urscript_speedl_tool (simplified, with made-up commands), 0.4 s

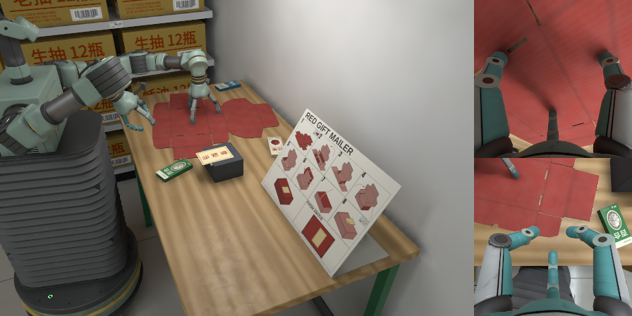R -336 710 1233, 53 82 22, -5 29 -96, 50, tips 0 -33 147, 28 16 146, -28 16 146. L -161 814 1496, 0 100 0, 99 0 17, 142, tips 0 82 146, 72 -42 146, -71 -42 146. Base. Camera 828, 0 58 82, 100 0 0

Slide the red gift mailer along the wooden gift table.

right: speedl(in_tool([-0.002, 0.000, -0.003, 0.00, 0.00, 0.00]), a=5)
right: rq_move(165)
right: set_thumb([0.000, 0.000, 0.000])
right: set_index([0.000, 0.000, 0.000])
right: set_middle([0.000, 0.000, 0.000])
left: speedl(in_tool([0.000, -0.002, -0.002, 0.00, 0.00, 0.00]), a=5)
left: rq_move(0)
left: set_thumb([0.000, 0.000, 0.000])
left: set_index([0.000, 0.000, 0.000])
left: set_middle([0.000, 0.000, 0.000])
set_base([-0.158, 0.007, -0.001])
